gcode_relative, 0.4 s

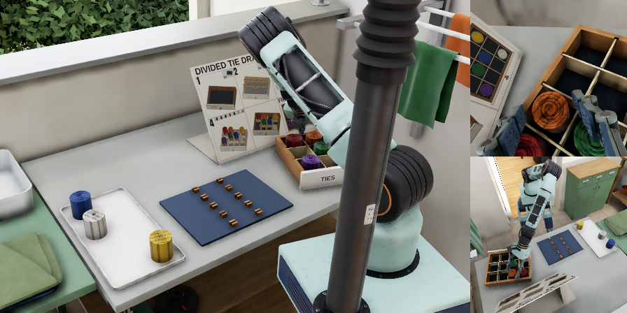R 670 -205 82, 42 -49 -77, -76 -66 0, 68. Base. Camera -555 484 816, 81 -29 -51, -33 -94 1

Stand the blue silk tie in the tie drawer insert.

G91 G1 X-8.8 Y55.4 Z31.7 A0.0 B-0.1 C8.5 S68.0
